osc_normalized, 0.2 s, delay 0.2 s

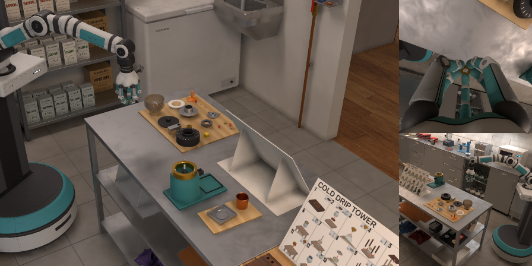R 765 63 1003, 0 0 -100, 48 -88 0, 19, tips 0 -17 145, 16 -6 146, 11 15 146, -11 14 146, -17 -6 145. Base. Camera 1944 -1635 2146, -37 76 -54, 90 44 1

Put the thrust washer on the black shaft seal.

[-0.003, 0.001, 0.003, 0.000, 0.000, 0.000, 0.95, 0.000, 0.000, 0.000, 0.000, 0.000, 0.000, 0.000, 0.000, 0.000, 0.000, 0.000, 0.000, 0.000, 0.000, 0.000, 0.209, -0.123, 0.000]
